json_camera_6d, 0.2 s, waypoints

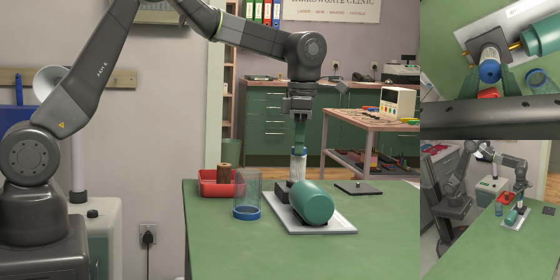R 206 18 1102, -3 98 19, -21 18 -96, 31. Camera 352, 3 -98 -19
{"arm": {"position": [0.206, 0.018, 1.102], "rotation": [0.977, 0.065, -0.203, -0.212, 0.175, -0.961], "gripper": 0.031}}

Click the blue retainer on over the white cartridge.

{"arm": {"position": [0.205, 0.017, 1.102], "rotation": [0.977, 0.068, -0.202, -0.211, 0.177, -0.961], "gripper": 0.046}}
